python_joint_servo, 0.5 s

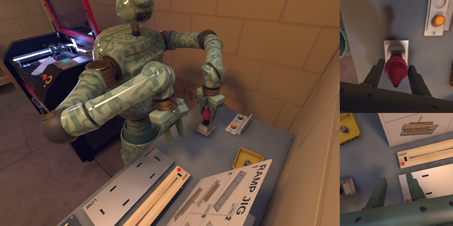R joints 100 66 -69 119 -139 124 19, 487 -321 163, 28 -5 -96, -19 -98 0, 40. L joints 113 -6 -101 66 -106 101 -75, 514 -85 91, -1 0 -100, 91 -42 -1, 50. Torso joints 249. Base. Camera 666 -639 576, -41 65 -64, 86 50 -4
right.servo_j([1.751, 1.149, -1.212, 2.073, -2.431, 2.165, 0.324])
right.gripper.move(0.040)
left.servo_j([1.972, -0.112, -1.754, 1.158, -1.845, 1.763, -1.307])
left.gripper.move(0.050)
torso.move(0.249)
base.move(0.000, 0.000, 0.000)

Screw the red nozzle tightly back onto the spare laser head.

left.servo_j([1.925, -0.098, -1.679, 1.170, -1.955, 1.828, -0.257])
